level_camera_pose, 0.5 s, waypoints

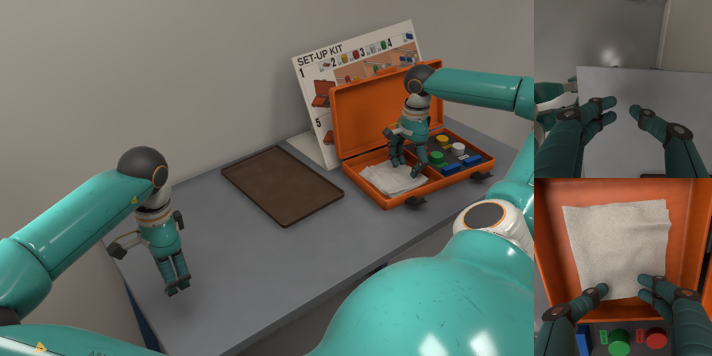R 315 720 988, -1 100 0, -44 0 90, 40, tips 0 -29 145, 12 28 147, -12 28 147. L -202 635 568, 0 100 1, -56 -1 83, 16, tips 0 17 145, 12 -16 147, -12 -16 146. Base. Camera 744, -3 60 80, 100 5 0
R579680497499600500456500590040t500500500i500500500m500500500 L449659392500600501444499583016t500500500i500500500m500500500 B500500500

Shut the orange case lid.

R578638506489597520457477587040 L449659392500600501444499583017
